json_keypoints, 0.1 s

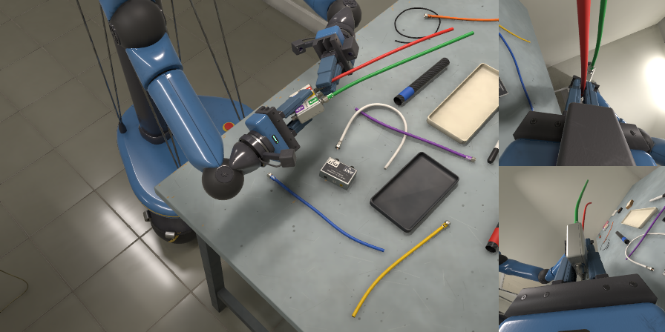R 572 -160 221, 14 98 14, 66 1 -75, 24. L 576 -105 224, 38 -92 4, -49 -17 85, 10. Base. Camera 876 -720 932, -35 44 -83, 79 61 -1
{"right": {"points": [554.6, -278.2, 204.4, 557.1, -160.6, 237.1, 586.3, -160.3, 204.1]}, "left": {"points": [530.6, 5.4, 219.6, 569.0, -108.0, 236.8, 584.0, -102.8, 210.9]}, "base": [0.0, 0.0, 0.000]}

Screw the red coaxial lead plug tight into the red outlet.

{"right": {"points": [554.9, -278.0, 204.3, 564.2, -160.7, 230.2, 578.1, -160.2, 214.6]}, "left": {"points": [543.7, 7.8, 203.1, 570.1, -105.8, 233.0, 582.9, -105.1, 217.7]}, "base": [0.0, 0.2, 0.000]}
